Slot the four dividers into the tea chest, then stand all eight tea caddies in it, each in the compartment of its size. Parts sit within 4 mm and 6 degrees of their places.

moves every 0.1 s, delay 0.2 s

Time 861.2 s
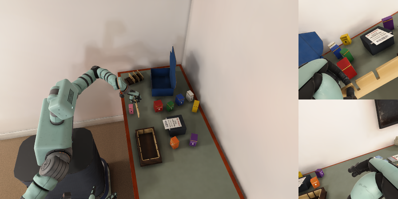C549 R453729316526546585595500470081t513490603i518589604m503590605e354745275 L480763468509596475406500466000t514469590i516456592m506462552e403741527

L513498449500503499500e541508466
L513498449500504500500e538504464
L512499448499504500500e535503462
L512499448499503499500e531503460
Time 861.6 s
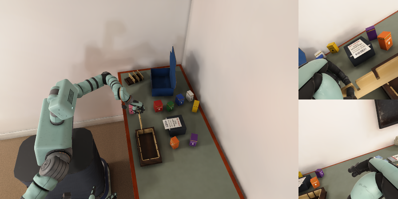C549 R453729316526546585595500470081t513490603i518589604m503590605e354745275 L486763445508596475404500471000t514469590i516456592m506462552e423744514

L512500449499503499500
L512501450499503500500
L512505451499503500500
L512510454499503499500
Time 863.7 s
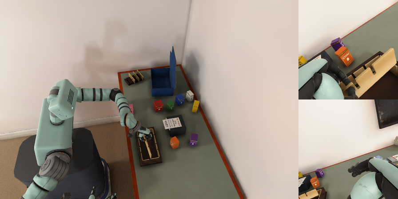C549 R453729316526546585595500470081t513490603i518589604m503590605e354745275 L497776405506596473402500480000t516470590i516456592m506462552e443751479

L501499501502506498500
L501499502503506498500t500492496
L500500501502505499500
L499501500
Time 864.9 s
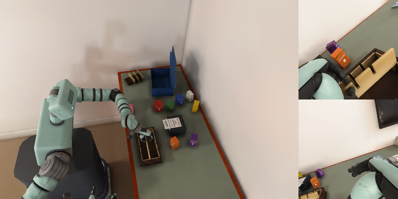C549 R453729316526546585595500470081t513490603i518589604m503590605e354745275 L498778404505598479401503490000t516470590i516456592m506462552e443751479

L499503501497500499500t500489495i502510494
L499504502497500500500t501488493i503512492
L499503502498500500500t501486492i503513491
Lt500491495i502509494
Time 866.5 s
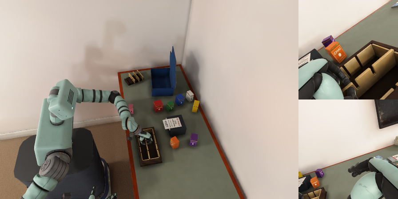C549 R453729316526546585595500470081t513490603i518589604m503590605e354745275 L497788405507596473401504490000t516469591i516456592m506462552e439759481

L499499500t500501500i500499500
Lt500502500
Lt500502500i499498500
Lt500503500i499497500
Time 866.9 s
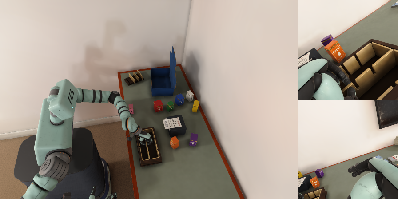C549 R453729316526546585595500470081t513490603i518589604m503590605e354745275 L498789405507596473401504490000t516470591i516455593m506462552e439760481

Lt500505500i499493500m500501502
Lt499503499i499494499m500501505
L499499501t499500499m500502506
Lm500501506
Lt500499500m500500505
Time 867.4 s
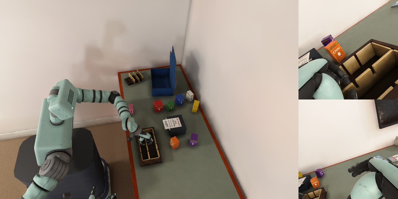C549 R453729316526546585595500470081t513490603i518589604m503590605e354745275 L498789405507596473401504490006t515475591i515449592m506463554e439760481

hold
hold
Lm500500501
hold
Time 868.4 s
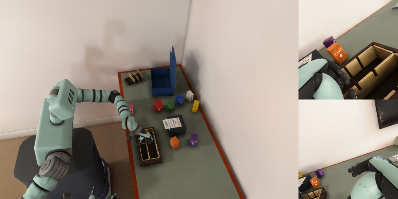C549 R453729316526546585595500470081t513490603i518589604m503590605e354745275 L497785405507596473401504489006t515474590i515447592m506463562e440758482

L495485547508496502500
L494492553508496502500
L494496554509496502500
L494498554509496502500
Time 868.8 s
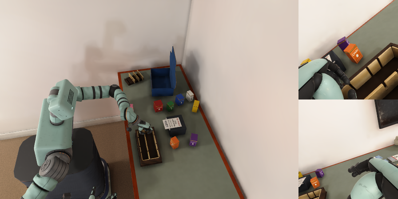C549 R453729316526546585595500470081t513490603i518589604m503590605e354745275 L496773419506598482401504485006t515474590i515447592m506463562e439749489

L494499554509496502500
L494500554508495503500
L494500554508495503500
L494500554509496503500
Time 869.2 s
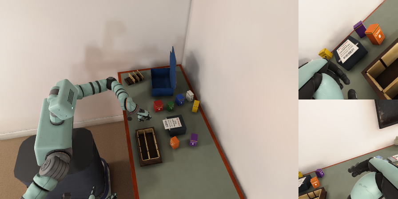C549 R453729316526546585595500470081t513490603i518589604m503590605e354745275 L494773443504600495402503479006t515474590i515447592m506463562e432745504

L495500554509496502500
L494501554508495502500
L494500554508495503500
L495500553508496503500
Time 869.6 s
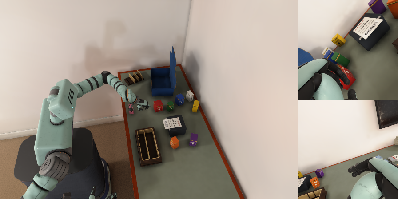C549 R453729316526546585595500470081t513490603i518589604m503590605e354745275 L491773467500600508404502473006t515474590i515447592m506463562e422742515

L495501553508496503500
L494501554508496503500
L494501553508496503500
L495501553508495503500
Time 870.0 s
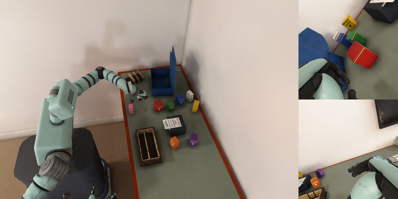C549 R453729316526546585595500470081t513490603i518589604m503590605e354745275 L489774492495598520406502467006t515474590i515447592m506463562e411739523

L495501553508495504500
L494501553508496504500
L494501553508496503500
L495501553508496503500
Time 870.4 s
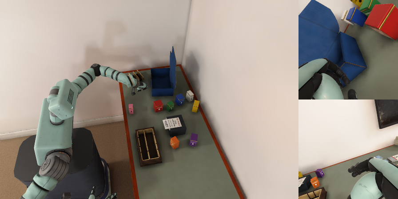C549 R453729316526546585595500470081t513490603i518589604m503590605e354745275 L486775516488594530408500461006t515474590i515447592m506463562e403736528

L495502553508496504500
L495502553508496504500
L495501553508496504500
L495501551508496503500
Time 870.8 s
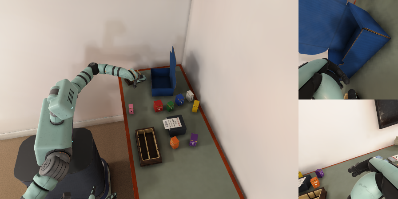C549 R453729316526546585595500470081t513490603i518589604m503590605e354745275 L484776541480589540411500455006t515474590i515447592m506463562e399735529

L495501546507496503500
L496501534505497503500
L498500521504499502500
L499499510
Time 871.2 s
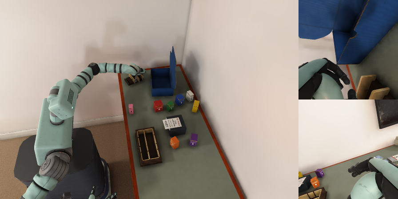C549 R453729316526546585595500470081t513490603i518589604m503590605e354745275 L482777564472583548414500449006t515474590i515447592m506463562e399736529

hold
hold
hold
hold
hold
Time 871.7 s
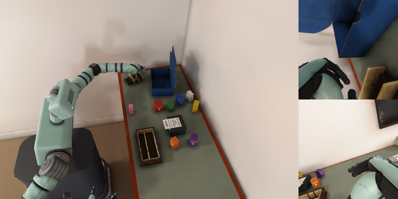C549 R453729316526546585595500470081t513490603i518589604m503590605e354745275 L481778570470581550414500449006t515474590i515447592m506463562e400737529

hold
L500498498
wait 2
L499499499
hold
L499500502
L500502505
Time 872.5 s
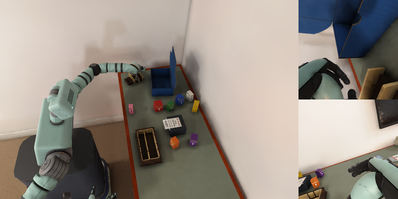C549 R453729316526546585595500470081t513490603i518589604m503590605e354745275 L481778569470581550414500449006t515474590i515447592m506463562e401737529

L500507508500499500500
L499512512
L496514513
L494514511
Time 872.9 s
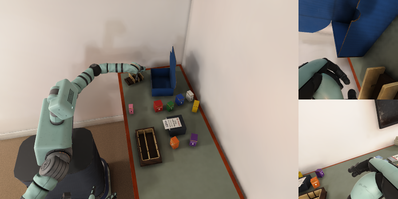C549 R453729316526546585595500470081t513490603i518589604m503590605e354745275 L482780571469581550415500448006t515474590i515447592m506463562e401738528

L494512508e499502500
L494511507
L495508506500500499500
L497506504
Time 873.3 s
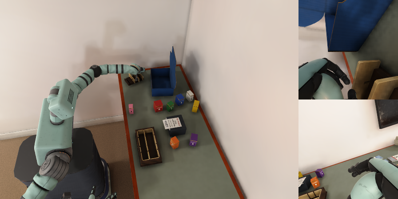C549 R453729316526546585595500470081t513490603i518589604m503590605e354745275 L480787576469581550415499448006t515474590i515447592m506463562e401740528

L498502503
hold
L499498499
Lt500498500i500503500
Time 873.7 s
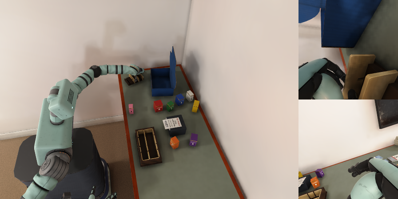C549 R453729316526546585595500470081t513490603i518589604m503590605e354745275 L479790579470581550415500448006t515474590i515447592m506463562e401741528

Lt500496500i501505500
hold
Lt500497500i501505500
Lt500498500i501505500
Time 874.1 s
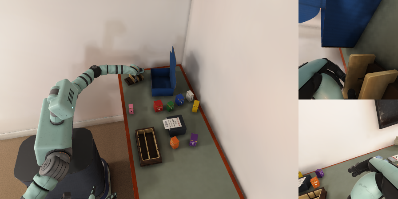C549 R453729316526546585595500470081t513490603i518589604m503590605e354745275 L479790578470581550415500448003t515472590i515450592m506463562e401741528

Lt500497500i500505500
Lt500499499i500502499
Lt501492495i501508494m500500498
Lt502486491i503513490m500500497
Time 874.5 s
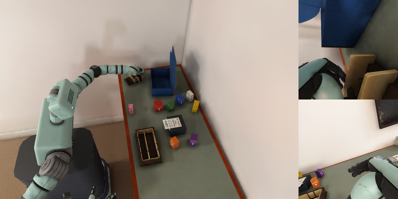C549 R453729316526546585595500470081t513490603i518589604m503590605e354745275 L479790578470581550415500448000t515469591i516455592m506463562e401741528

Lt502485490i503514489
Lt502483490i503516489m500500497
hold
Lm500500497
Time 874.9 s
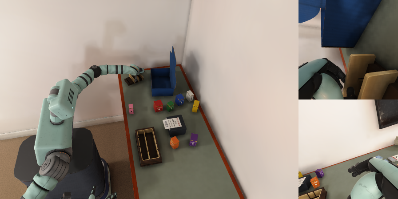C549 R453729316526546585595500470081t513490603i518589604m503590605e354745275 L479790578470581550415500448000t515469590i516455592m506463559e401741528

Li503516488
hold
Lm500500498
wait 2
L499490500m500499498
L499481500
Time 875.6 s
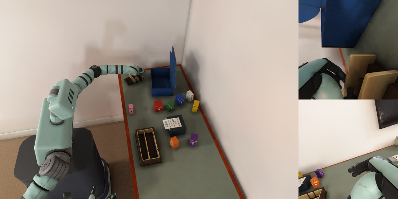C549 R453729316526546585595500470081t513490603i518589604m503590605e354745275 L479790578470581550415500448000t515468590i516455592m506463555e401741528

L498474499
L498469498500501500500
L500463492500505500500
L502460482500510500500
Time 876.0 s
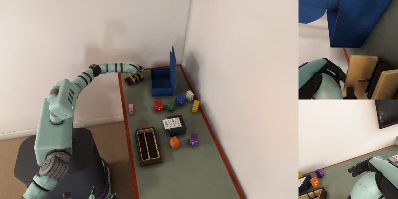C549 R453729316526546585595500470081t513490603i518589604m503590605e354745275 L479783579470581550415500448000t514468590i516455592m506462553e400738529

L505471467500513500500
L508483454500515500500
L509491448500515500500
L509495446500515500500e500495500
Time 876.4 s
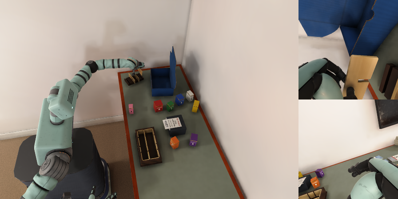C549 R453729316526546585595500470081t513490603i518589604m503590605e354745275 L480769570477581554408500460000t514468590i516455592m506462553e395731531

L509497446499515500500
L509497445499515500500
L509498445499516500500
L509498446499516500500
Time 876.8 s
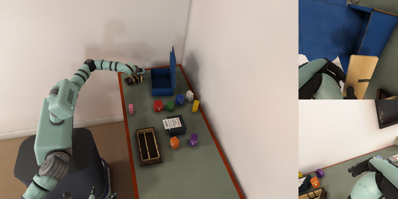C549 R453729316526546585595500470081t513490603i518589604m503590605e354745275 L485766547490581558402500482000t514468590i516455592m506462553e394729531

L509499446499515500500
L509499447499515500500
L509499447500516500500
L509499447500515500500
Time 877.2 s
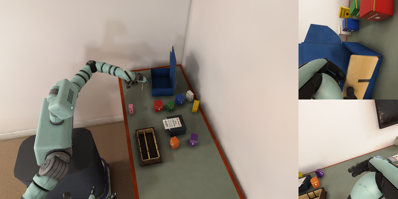C549 R453729316526546585595500470081t513490603i518589604m503590605e354745275 L490766523504581559400500506000t514468590i516455592m506462553e398731530

L509499447499515500500
L509499447499515500500
L509499447500515500500
L509499448500516500500e524506485
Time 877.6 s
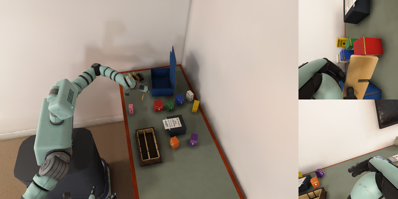C549 R453729316526546585595500470081t513490603i518589604m503590605e354745275 L495766499517581556404500529000t514468590i516455592m506462553e407735526

L508499448499516500500
L508499448499515500500
L508499448500515500500
L508499448500515500500
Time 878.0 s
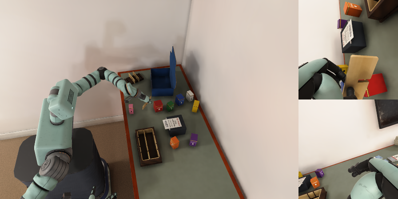C549 R453729316526546585595500470081t513490603i518589604m503590605e354745275 L500766475530581551414500551000t514468590i516455592m506462553e418738519

L508498449499516500500
L508498449499516499500
L507498449499515499500
L507498448499515500500
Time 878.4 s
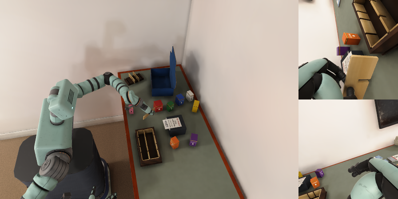C549 R453729316526546585595500470081t513490603i518589604m503590605e354745275 L505766452540581542428499569000t514468590i516455592m506462553e429741509

L506498448500516500500
L505497449500515499500
L504496449499515499500
L500497451499516500500
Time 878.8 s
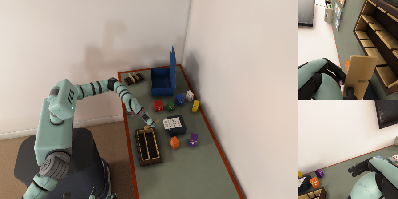C549 R453729316526546585595500470081t513490603i518589604m503590605e354745275 L509766428549581532446499584000t514468590i516455592m506462553e438743495

L486498461499515500500
L475502474499514500500
L481515488499512500500
L492527498500509500500
